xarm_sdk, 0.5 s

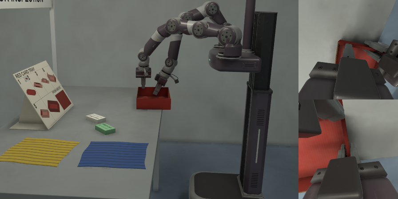R 471 -126 32, 44 -7 -90, 12 -98 14, 17. L 547 -103 76, 4 -33 -94, -99 -13 0, 0. Base. Camera 266 2083 580, 11 -96 -26, -99 -11 1
right.set_servo_cartesian([471.3, -126.1, 31.6, 171.1, -24.9, 10.7])
right.set_gripper_position(151)
left.set_servo_cartesian([547.4, -102.7, 76.2, -179.9, -19.3, -82.6])
left.set_gripper_position(0)
base.move(0.0, 0.0, 0.0)

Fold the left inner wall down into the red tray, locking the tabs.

right.set_servo_cartesian([470.0, -126.9, 29.0, 169.3, -24.4, 11.5])
right.set_gripper_position(106)
left.set_servo_cartesian([547.4, -102.5, 62.7, -179.8, -18.4, -82.5])
base.move(0.2, 0.1, 0.0)
